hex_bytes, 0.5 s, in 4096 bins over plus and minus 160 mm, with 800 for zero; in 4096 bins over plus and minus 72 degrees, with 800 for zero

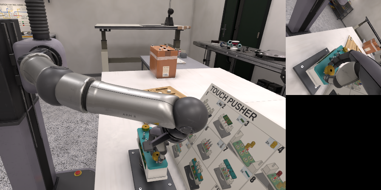R 44 347 393, 0 100 1, -36 0 93, 20, tips 12 23 104, 20 55 105, 5 55 105, -9 36 47. Base. Camera 1220, 1 39 92, 100 -2 0

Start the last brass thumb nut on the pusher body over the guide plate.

8058058347FF7FE8ABF01800800800800800800800800800800800800800800800
